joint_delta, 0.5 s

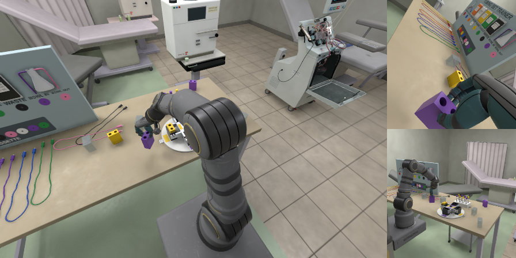R joints -9 13 -6 112 48 39 -81, 484 110 139, 0 0 -100, 64 77 0, 23, tips 13 22 104, 17 57 105, 3 57 105. Torso joints 551. Base. Camera 9 122 672, 58 -30 -76, -46 -89 0

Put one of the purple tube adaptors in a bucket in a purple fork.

R557363402584336422806485t501516496i500490497m500494498
